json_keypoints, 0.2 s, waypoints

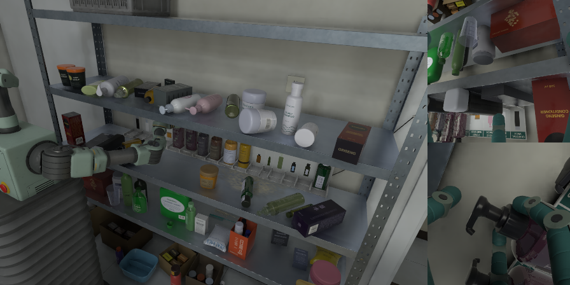R 854 -258 1219, 97 -25 6, 6 0 -100, 55, tips 0 -52 147, 22 13 151, -25 15 152. L 327 394 1026, 46 -25 -85, 2 96 -27, 142, tips 0 82 147, 71 -41 147, -71 -41 147. Base. Camera -417 -1022 1766, 81 38 -44, 45 -89 5
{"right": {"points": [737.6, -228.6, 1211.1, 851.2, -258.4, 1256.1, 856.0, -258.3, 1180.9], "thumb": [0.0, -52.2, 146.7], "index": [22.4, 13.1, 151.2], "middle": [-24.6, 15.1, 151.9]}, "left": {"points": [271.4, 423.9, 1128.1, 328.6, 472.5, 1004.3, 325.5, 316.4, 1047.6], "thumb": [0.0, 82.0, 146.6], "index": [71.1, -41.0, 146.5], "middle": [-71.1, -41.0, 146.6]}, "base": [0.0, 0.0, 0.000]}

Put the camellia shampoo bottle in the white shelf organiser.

{"right": {"points": [736.8, -229.2, 1207.0, 850.7, -259.0, 1245.1, 854.9, -258.9, 1185.0], "thumb": [0.0, -52.4, 146.9], "index": [8.3, 5.3, 146.0], "middle": [-10.0, 6.2, 146.9]}, "left": {"points": [270.6, 424.0, 1128.4, 327.8, 472.6, 1004.6, 324.7, 316.4, 1047.9]}}
